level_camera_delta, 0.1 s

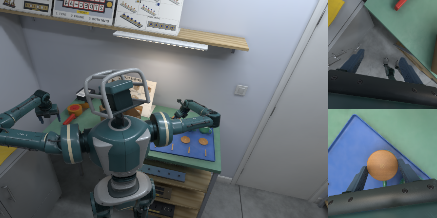R 200 1013 1267, -28 92 29, 71 0 70, 71. L -607 873 982, -6 98 20, 95 0 32, 83. Base. Camera 1104, 6 59 81, 100 -10 0

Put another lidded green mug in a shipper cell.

R499502502494500495493 L500500500 B500500500
